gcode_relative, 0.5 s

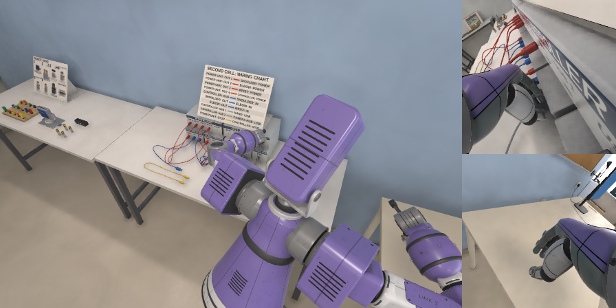R 466 -307 192, 7 6 -100, 78 -62 2, 25, tips 15 27 124, 24 67 125, 7 66 125, -10 41 66. L 469 563 41, 12 4 -99, 35 -94 0, 12, tips 14 -33 124, 23 -59 125, 7 -60 125, -10 -43 56. Base. Camera -331 -218 1113, 48 54 -69, 72 -69 -3

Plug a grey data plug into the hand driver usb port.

T1 G91 G1 X0.0 Y0.0 Z0.0 A0.0 B0.0 C0.0 S25.7
T2 G91 G1 X8.5 Y1.0 Z0.3 A0.0 B0.0 C0.0 S0.0
T2 M100 (thumb) 1.1 -6.1 -4.0
T2 M100 (index) 0.0 3.0 -1.0
T2 M100 (middle) 0.5 3.0 -1.9
M100 (base) -0.2 0.0 0.0
